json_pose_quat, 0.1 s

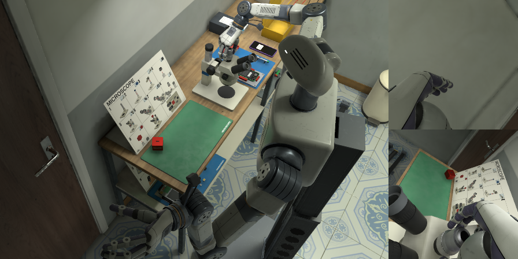R 359 -580 1067, 0 0 -100, 51 86 0, 46, tips 15 16 124, 24 77 126, 6 78 125, -10 40 66, -21 39 60. L 415 523 1480, 95 27 17, 32 -88 -35, 96, tips 15 12 123, 21 -106 124, 4 -106 125, -13 -107 122, -28 -104 102. Base. Camera 187 784 2241, 14 -59 -79, -96 -27 4
{"right": {"position": [0.359, -0.580, 1.067], "rotation": [0.002, 0.263, 0.965, 0.001], "gripper": 0.046, "thumb": [0.015, 0.016, 0.124], "index": [0.024, 0.077, 0.126], "middle": [0.006, 0.078, 0.125], "ring": [-0.010, 0.040, 0.066], "little": [-0.021, 0.039, 0.060]}, "left": {"position": [0.415, 0.523, 1.480], "rotation": [0.240, -0.642, 0.026, -0.728], "gripper": 0.096, "thumb": [0.015, 0.012, 0.123], "index": [0.021, -0.106, 0.124], "middle": [0.004, -0.106, 0.125], "ring": [-0.013, -0.107, 0.122], "little": [-0.028, -0.104, 0.102]}, "base": [0.000, 0.000, 0.000]}

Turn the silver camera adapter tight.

{"right": {"position": [0.358, -0.579, 1.067], "rotation": [0.000, 0.007, 1.000, -0.003], "thumb": [0.015, 0.015, 0.125], "index": [0.024, 0.078, 0.126], "ring": [-0.010, 0.041, 0.066]}, "left": {"position": [0.416, 0.523, 1.480]}}
